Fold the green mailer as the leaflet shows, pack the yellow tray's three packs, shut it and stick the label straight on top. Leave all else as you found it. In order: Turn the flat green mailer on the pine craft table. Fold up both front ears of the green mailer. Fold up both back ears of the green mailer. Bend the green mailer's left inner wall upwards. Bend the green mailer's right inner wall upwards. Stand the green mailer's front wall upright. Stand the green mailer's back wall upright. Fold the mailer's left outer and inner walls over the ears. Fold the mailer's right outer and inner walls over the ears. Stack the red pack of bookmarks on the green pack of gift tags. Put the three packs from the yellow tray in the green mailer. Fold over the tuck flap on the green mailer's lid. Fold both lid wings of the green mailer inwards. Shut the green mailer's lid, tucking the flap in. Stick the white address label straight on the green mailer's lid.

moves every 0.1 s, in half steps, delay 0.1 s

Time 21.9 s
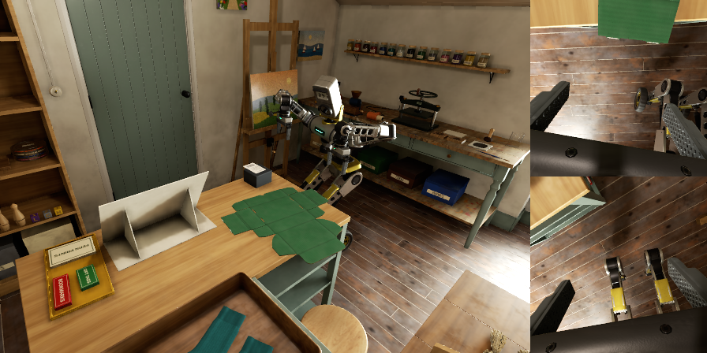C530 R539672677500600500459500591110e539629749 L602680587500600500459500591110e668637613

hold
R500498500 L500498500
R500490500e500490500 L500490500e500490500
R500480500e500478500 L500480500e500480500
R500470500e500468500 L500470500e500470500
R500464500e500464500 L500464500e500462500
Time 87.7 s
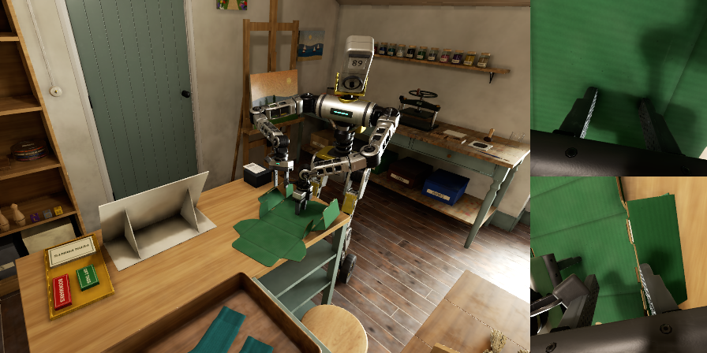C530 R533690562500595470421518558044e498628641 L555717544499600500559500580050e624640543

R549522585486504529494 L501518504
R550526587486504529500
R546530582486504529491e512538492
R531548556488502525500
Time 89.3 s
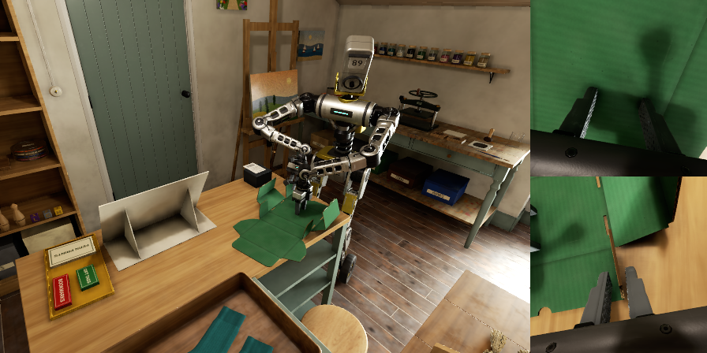C530 R546709583467584457420500560018e503644641 L555717544499600500559500580050e624640543

hold
R500502500500500500497
hold
R499500498500500500497
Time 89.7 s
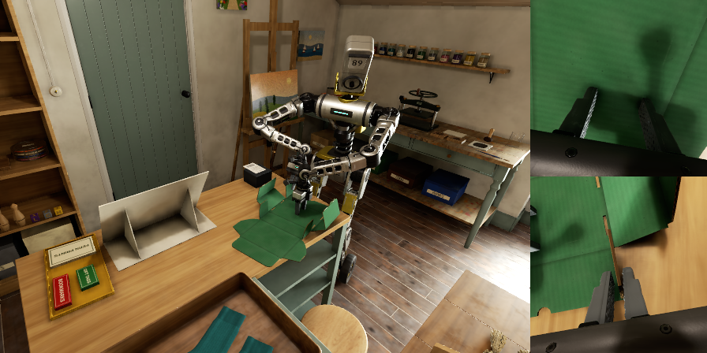C530 R545709583467584456420500560012e503644642 L555717544499600500559500580050e624640543

hold
R499502498500500500497
hold
R496502501502500499500e498492497
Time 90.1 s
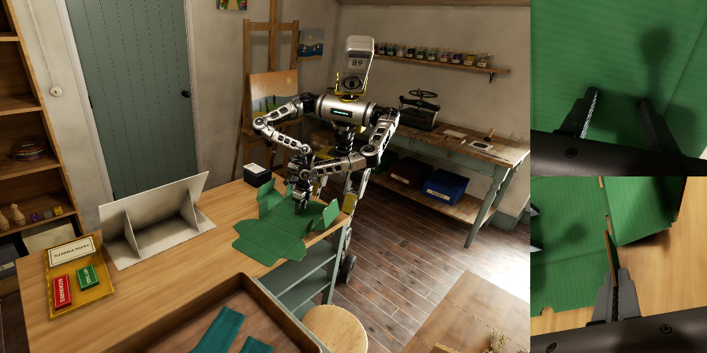C530 R546709583467583456420500560003e503644641 L555717544499600500559500580050e624640543

R495496493508500494500
R494490485513500491500
R490484478518500488500
R482480471521500485500
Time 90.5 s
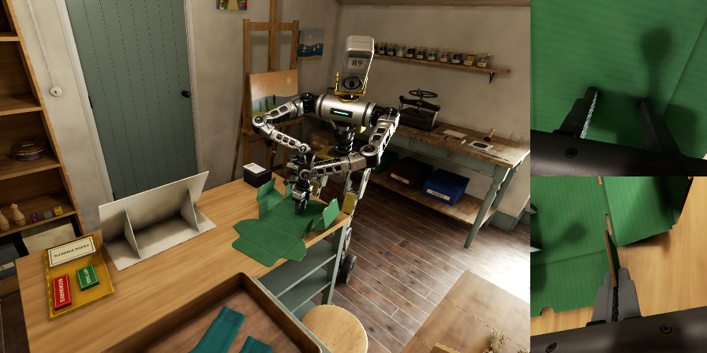C530 R545708582472588462420500560003e502641640 L555717544499600500559500580050e624640543

R478480464524500481500
R475482459524502479500
R473486458524502479500
R472492456524502481500
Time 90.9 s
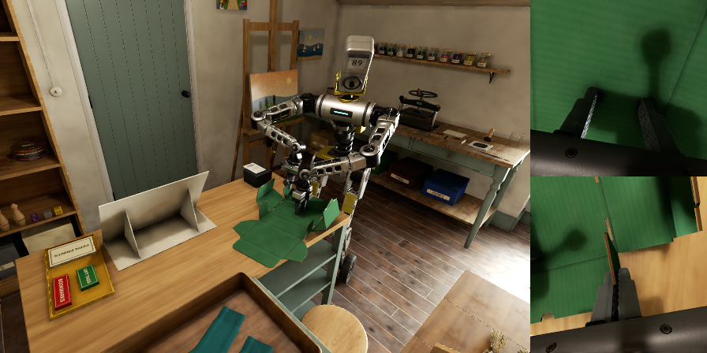C530 R541704576487598484420499560004e501634637 L554717544499600500559501580049e624640543

R472500456524502481500e511486466
R473506458524502481500
R475512459524502481500
R477518463524502481500
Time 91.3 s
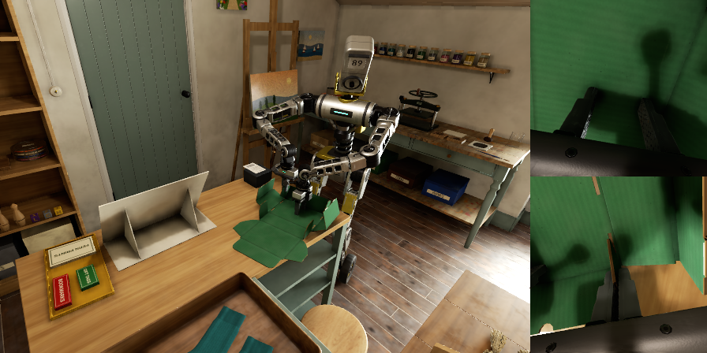C530 R535705569502600504419499559004e504632630 L554717544499600500559501580049e624640543

R480522468522502483500
R484524472519502485500
R488520479512502489500
R494516485507502493500
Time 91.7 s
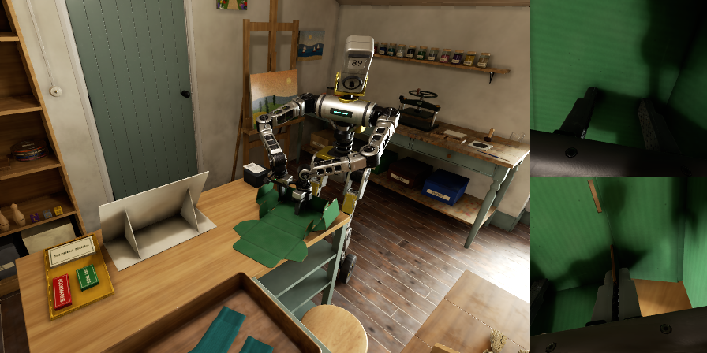C530 R532708565514597519420500559003e509635623 L554717544499600500559501580049e624640543

hold
hold
hold
L504472495
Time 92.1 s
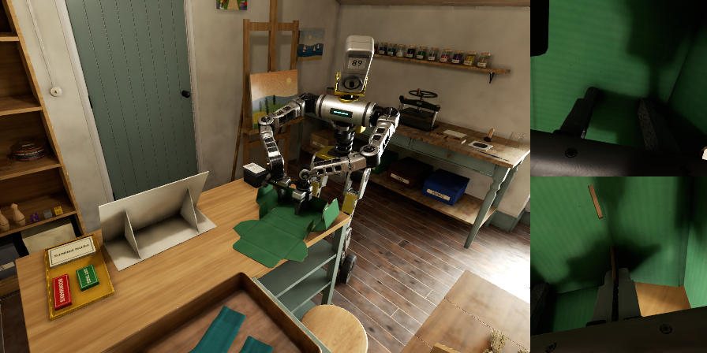C530 R532709564516596521420500559003e511636620 L554717544499600500559501580049e624640543

L504426485e515456475
L499390484e512438472
L503390501500502500500e511442478
L513406525e518452480
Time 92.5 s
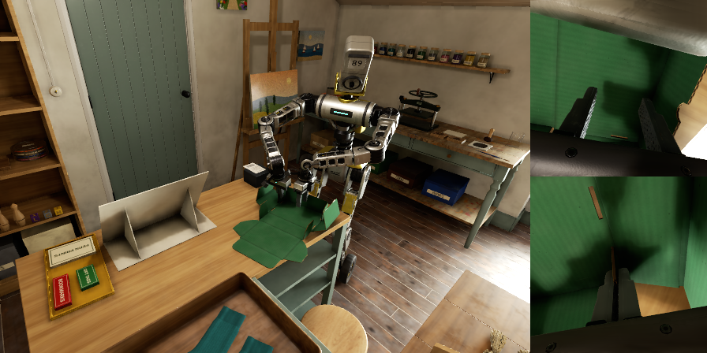C530 R532709563516597521420500560003e511636620 L555698542498600501560500580050e627630538

L526430548500500500520
L536476563
L536522563
L522560539
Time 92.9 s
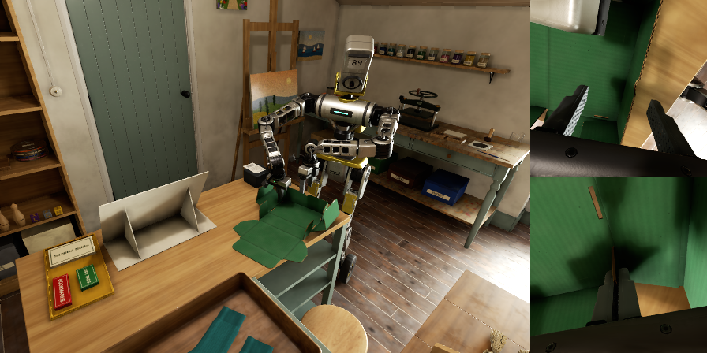C530 R532709563516597520420500560003e511636620 L561690553498600500560501580070e631626535

L504580509502500499488
L495580496
L494566495e489528512
L498538497
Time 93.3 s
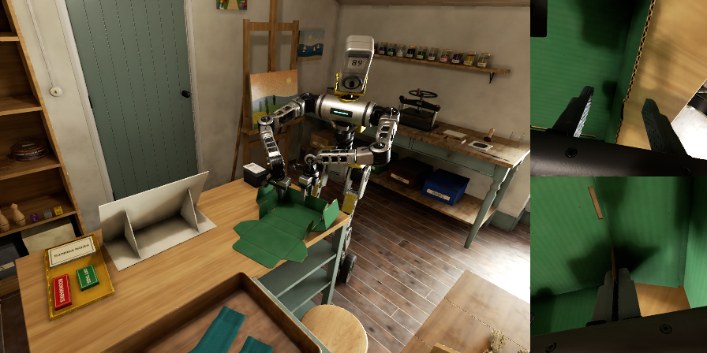C530 R532709563516597521420500560003e511636620 L562707555499600501560500580058e630635537

L498512497
L499502498
L500500500500500500460
L500500500500500500460
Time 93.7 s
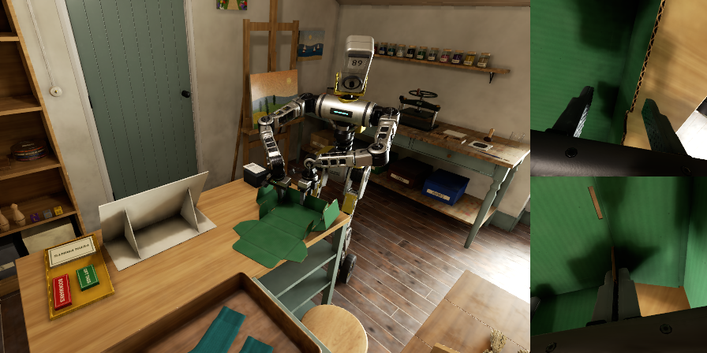C530 R532709563516597521420500560003e511636620 L562709555499600501560500580047e630636537

L500500500500500500460
L500500500500500500482
L500500500
hold
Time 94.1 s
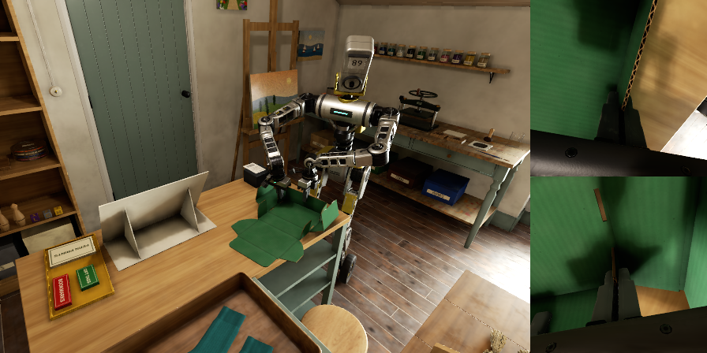C530 R531709563516597521420500560003e511636620 L561709555498600500561501580003e630635537

R503502501500500500521
hold
hold
hold
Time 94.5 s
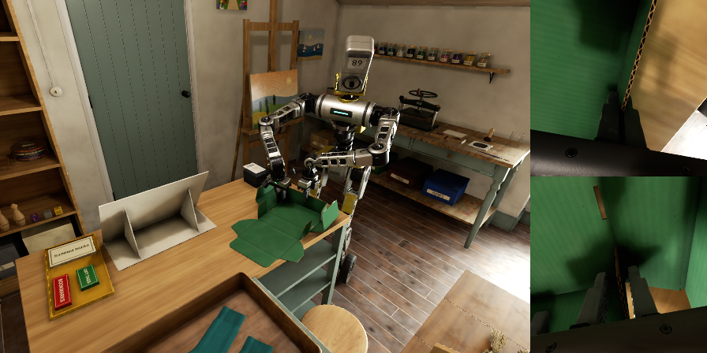C530 R532709563516596521420500560024e511636620 L561709555498600500560501580003e630635537

hold
hold
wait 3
R498500501
hold
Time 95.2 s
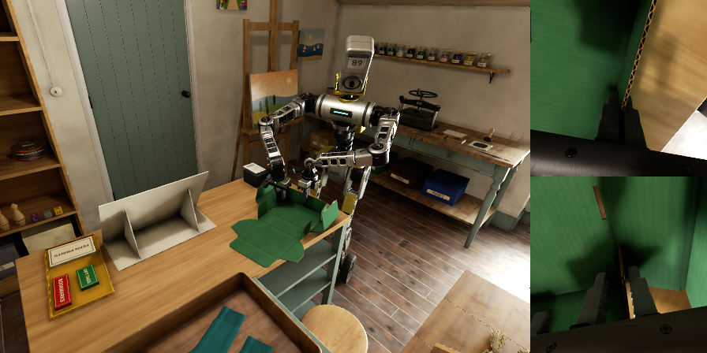C530 R532709563516597521420500560024e511636620 L561709555498600500560501580003e630635537

hold
hold
R489454483498498501508 L500508500
R476412468497492502523 L500512500
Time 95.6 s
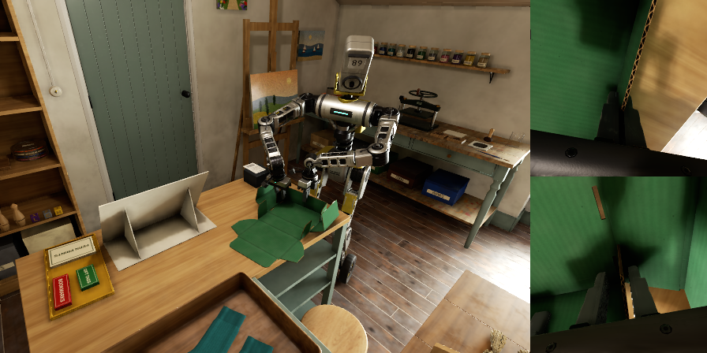C530 R531709563516597521420500560028e511636620 L561709555498600500560501580003e630635537

R470420463489472502500 L501512502
R469458465483452504514e499470491
R470478467482442505500e500478493
R470482467480440506514e497484499
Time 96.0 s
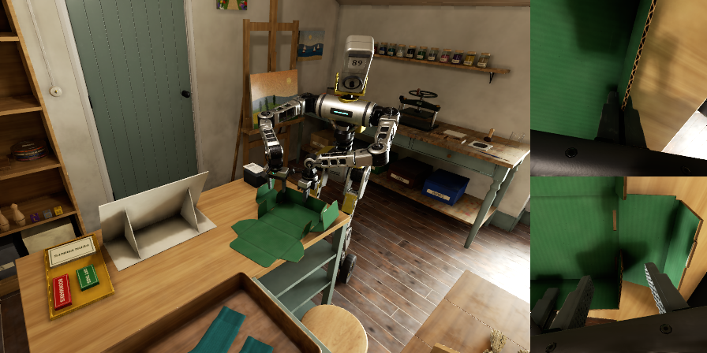C530 R525694556509599514408503538061e511629618 L561709555498600500560501580003e630636538

R471486469480440506500e495488503
R471488469482440505509e495488503
R471496469486440505500
R470504467491438501504
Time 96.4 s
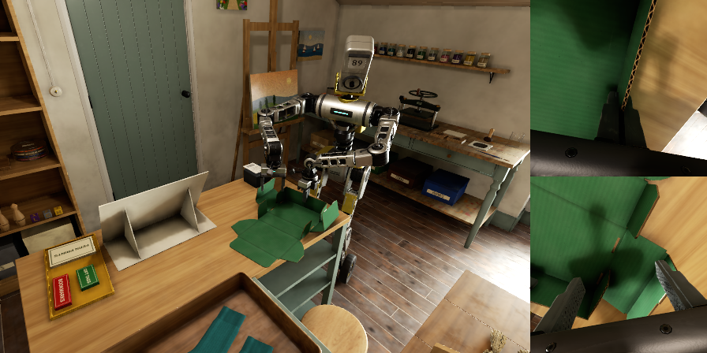C530 R518691548500600502401500488084e510625618 L561709555498600500560501580003e630636537

R472510466496438501500
R472516466498438501505
R472518466500436500500
R473524468500438500503
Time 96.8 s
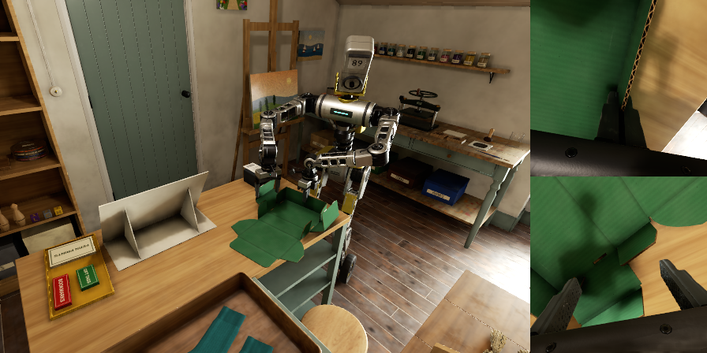C530 R512694541500600500417500444093e516627612 L561709555498600500560501580003e630636537

R478544471500446500500
R483568478498458501500
R489576488498476501500
R494568495500490500500
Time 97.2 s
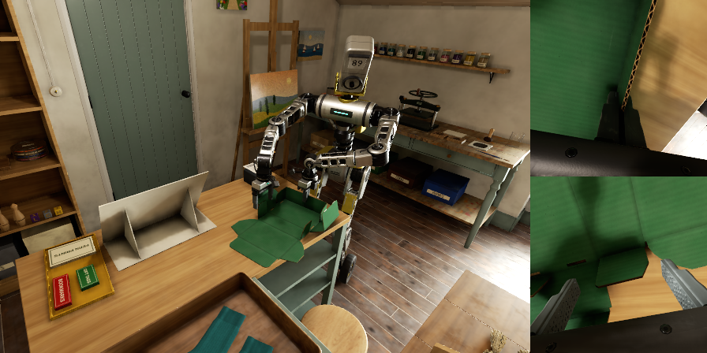C530 R509706537500600500438500422096e527634604 L561709555498600500560501580003e630636537

R502544503
R510518515
R511502524e433494544
R516490523
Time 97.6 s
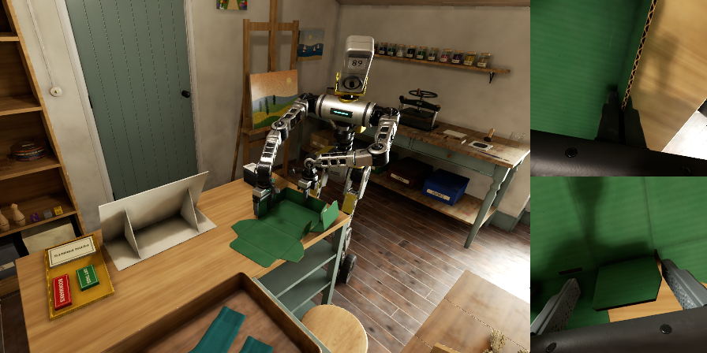C530 R510711539500600499439499421097e524636607 L561709555498600500560501580003e630636537

R519480524
R521476527502500499500
R522474529503500498495
R526476531
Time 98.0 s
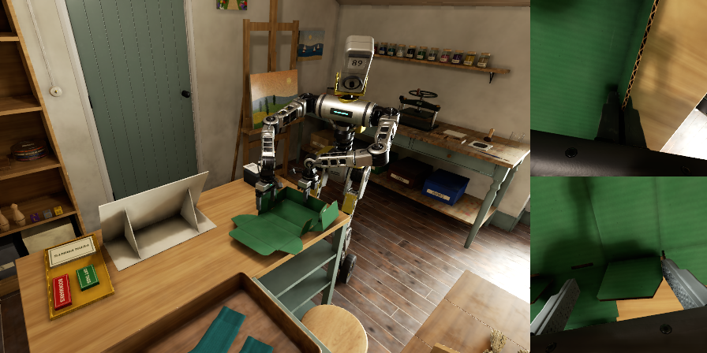C530 R513706543499600498439497421097e517633612 L562709555499600501562500579003e630636537

R527478532505500497488
R528484537
R528490537505500497491
R528496534
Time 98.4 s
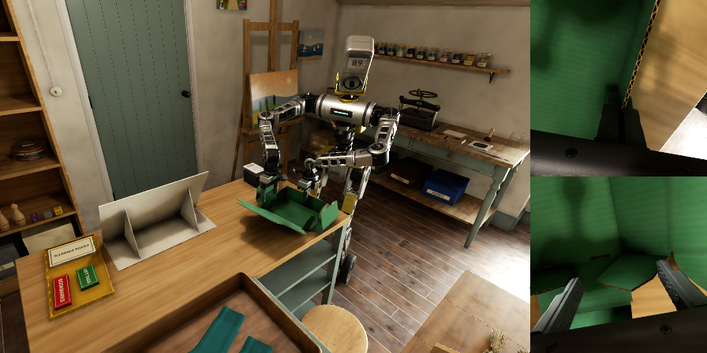C530 R518699549498600497439496421079e509629620 L562709556499600501562500578003e630636538

R527502532507500495493
R526508531
R525514529505500497496
R524520527
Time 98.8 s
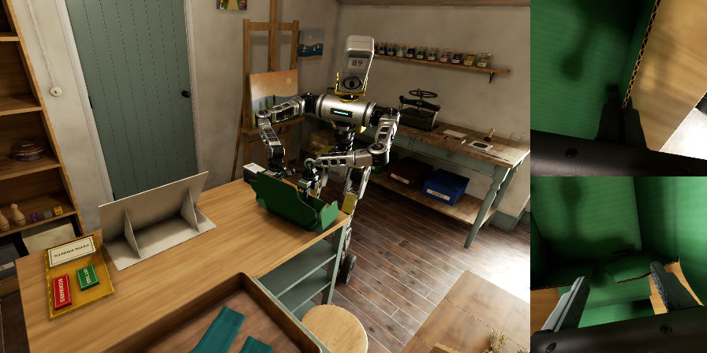C530 R523699555499600498439498421069e506629624 L562709556499600501562500578003e630636538

R520524525505500497497
R510524515
R502520506503500498500
hold
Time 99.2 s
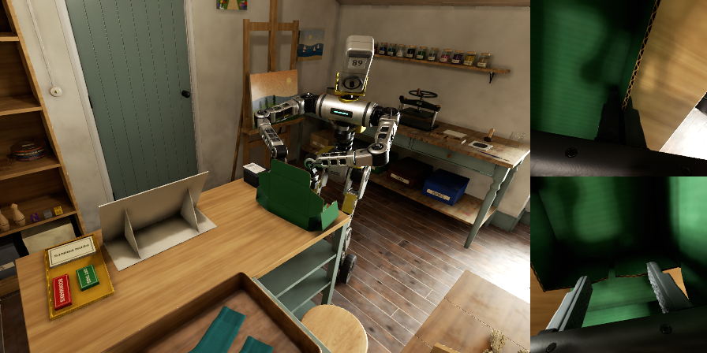C530 R526700558499600498439498421066e506630626 L562709556499600501562500579003e630636538

hold
L495512493497494499521
hold
L496508498500496500500
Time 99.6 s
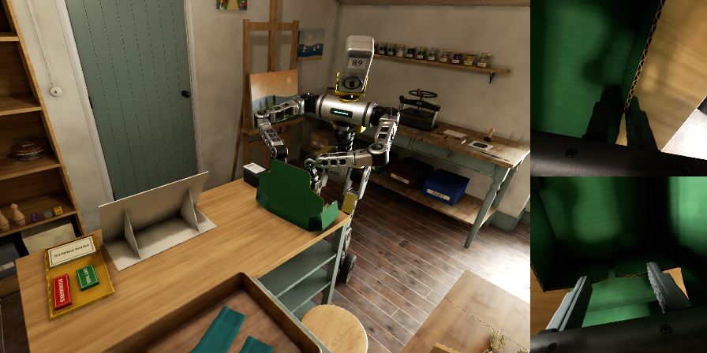C530 R526700558499600498439498421066e505630626 L562710555499600500561500579024e630636538

hold
L499490498
L499450498
L503410493502496499513
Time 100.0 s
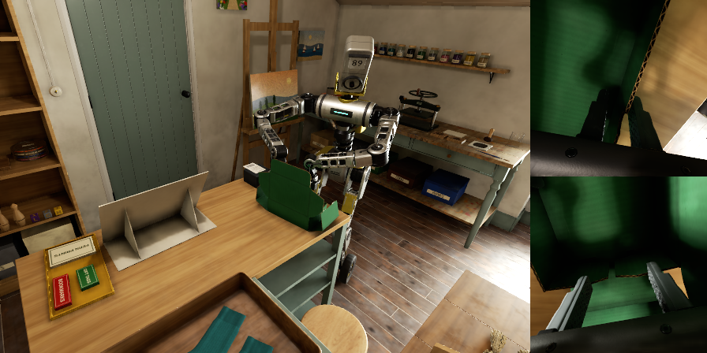C530 R526700558499600498439498421066e505630626 L562706555499600501560500580024e630635537

L512402475510484500500
L526416456518470502519e551462472
L536440439526460502500
L539458430531452503518
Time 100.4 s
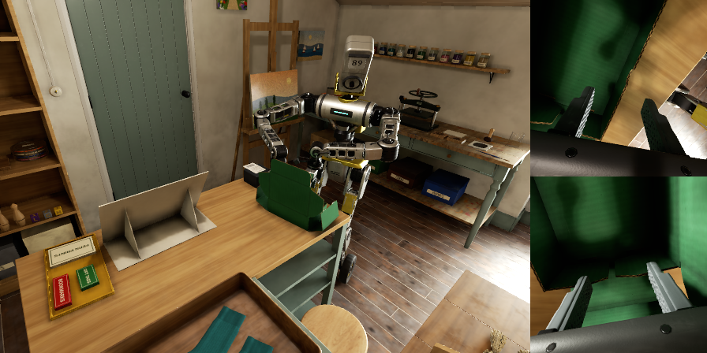C530 R526700558499600498439498421066e505629626 L567687547496599512543491590056e640627532

L540468427533448502500
L541470426531448503518
L541470429531450503500
L541472429531450503512
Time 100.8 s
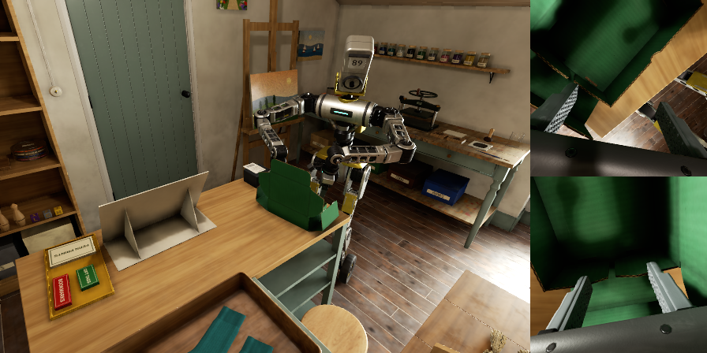C530 R526700558499600498439498421066e505629626 L575681533487595530512472595092e651627529

L537482434531450503500
L533498439531450503500e542506501
L527520448531450503500
L521538456531448503500
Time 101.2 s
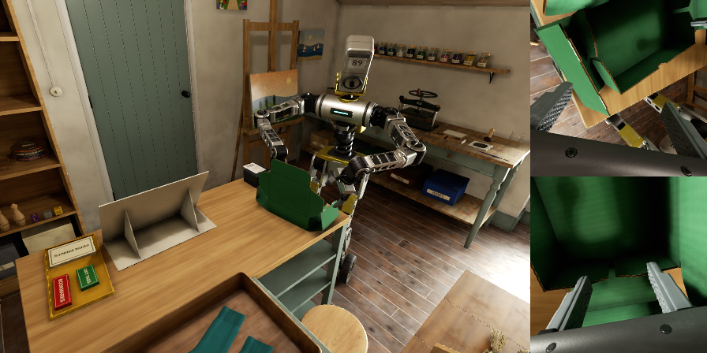C530 R526700558499600498439498421066e505629626 L583679518468584544474447581104e663630529

L517548462531448503500
L514552464531450503500
L498566482527458504500
L478578503520466501500
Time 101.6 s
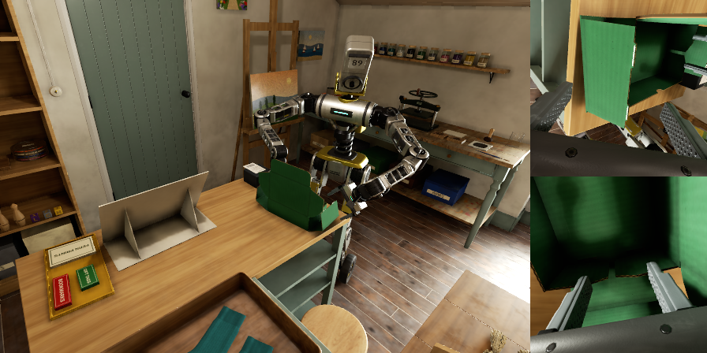C530 R526700558499600498439498421066e505629626 L586691512449572547451431553104e668638532

L463574523512482499500
L455558533503494501500e474526508
L457520532e484506501
L464484529
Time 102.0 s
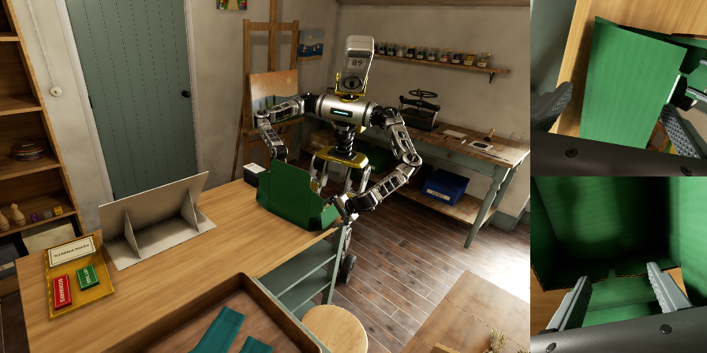C530 R526700558499600498439498421066e505630626 L577702518445570546447428545104e663644533

L470468523
L475470520
L476476519
L476482519
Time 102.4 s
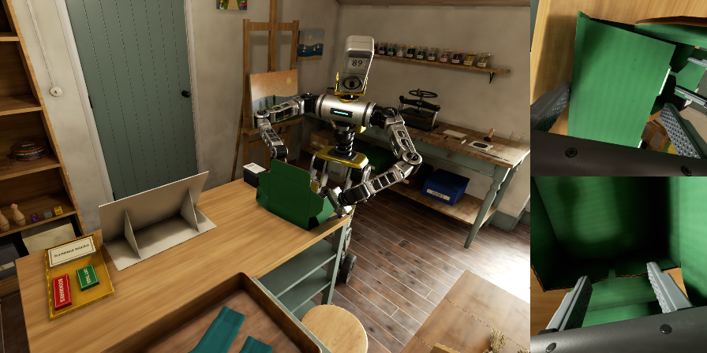C530 R526700558499600498439498421066e505630626 L573696522445570546447429545104e663642533

L476488519
L475490517
L477494516
L480498514499500498500
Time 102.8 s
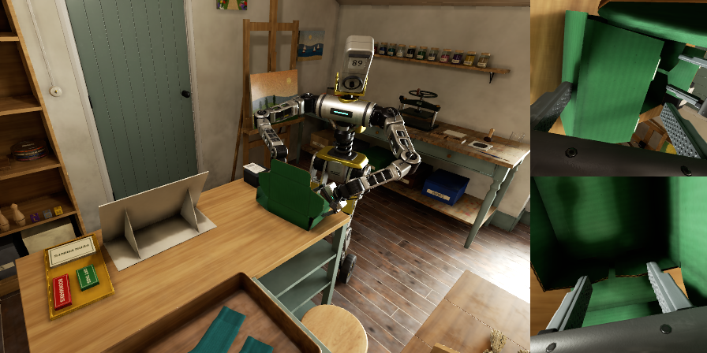C530 R526700558499600498439498421066e505630626 L568693526445570546447429546104e661641532

L488502508
hold
hold
L501512497498500497482
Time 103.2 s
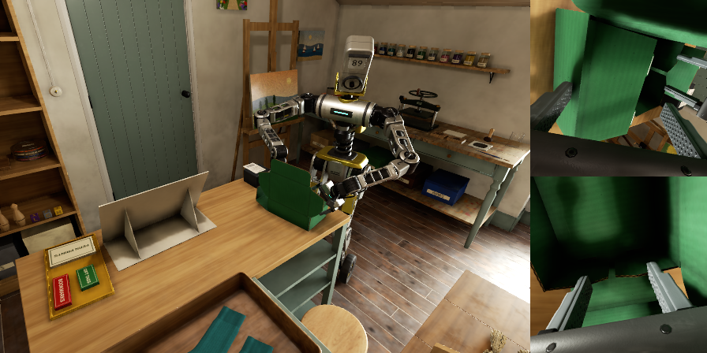C530 R526700558499600498439498421066e505630626 L566693527446571545446430546104e660641532

L505522494495500493500
L504526492490498492500
L503530491484494491485
L498530487478492489500e499484496
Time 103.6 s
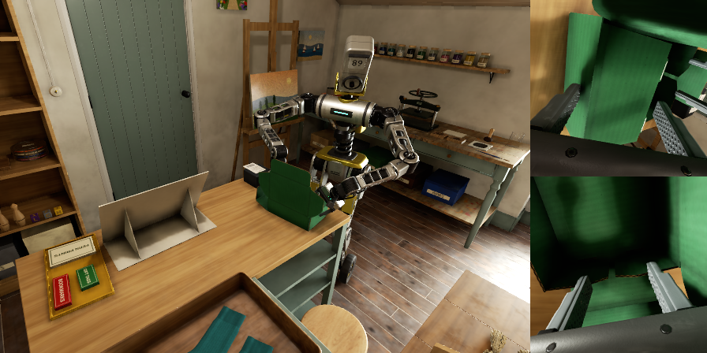C530 R526700558499600498439498421066e505630626 L567697526449576540442435550073e660641532

L494528485471490486489
L491524487468490485500
L489522488467490487497
L489522488467492487500
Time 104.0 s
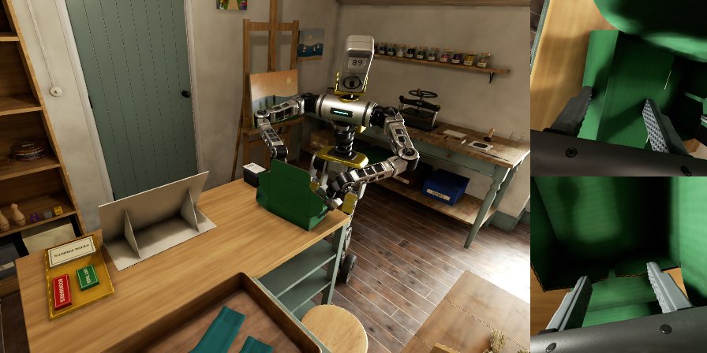C530 R526700558499600498439498421066e506629626 L566703524455587519433453557058e659637531

L492522488467494487494
L494522485465494485500
L496522483464494483492
L498518482463496484500
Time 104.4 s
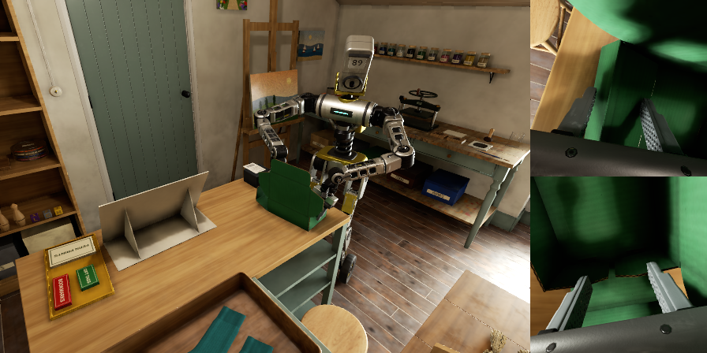C530 R526700558499600498439498421066e506629626 L565707521466594490425480563044e652633530

L498518482464498486490
L500516478464498486492e465494505
L500512478465498488500
L503510479468500488496
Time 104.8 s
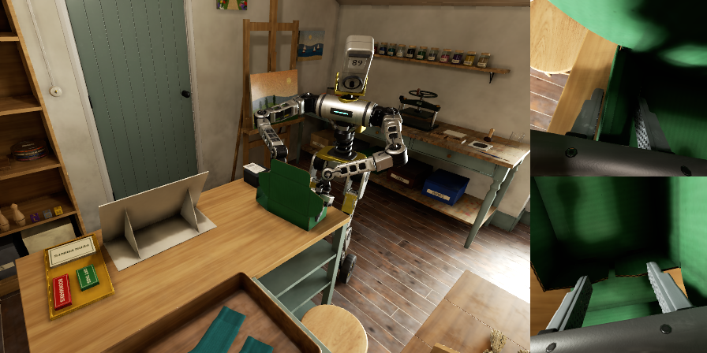C530 R526700558499600498439498421066e505630626 L564710517475590464424504565036e644632531

L502506482473500489500
L501506487483500492500
L504510488492500498467
L505512489503500508500
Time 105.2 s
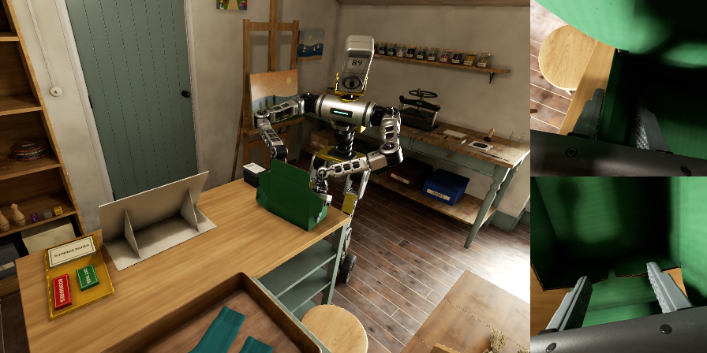C530 R526700558499600498439498421066e505630626 L564710516478586453425516564032e641633532

R498520501 L505512489513498515500
L504514495517498518500
R497518502 L502514496516498516500
L504512495506498505500
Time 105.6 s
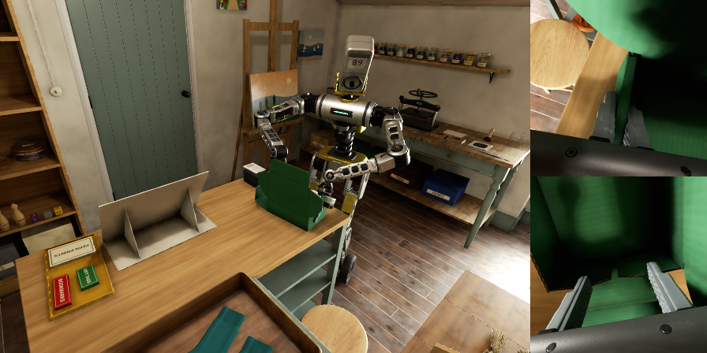C530 R526700558500600498439498421066e506630626 L565710515466586462424499565009e649634531

R496518501 L505512494501498497500
L505512494501500497500
R497518499
hold
hold
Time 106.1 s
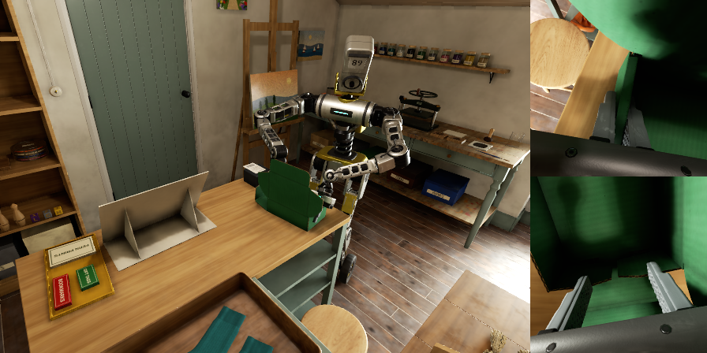C530 R526700558500600498439498421066e506630626 L565710515466586461424499564009e649634531

L504528495503500501507e498504501
L504540495502500499500
R497518499 L505550494498500494500
L505546494494500487507
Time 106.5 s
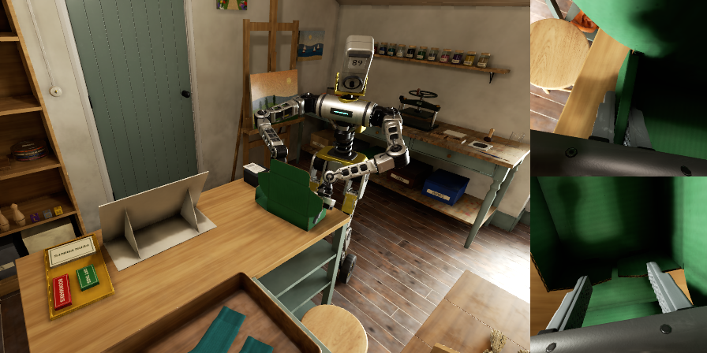C530 R526700558499600498439498421066e506630626 L565712515467586460424501565010e647635531

R497518502 L505542494490500482500
L508534494489498481507
L508538494488496482500
L507540495489496483507
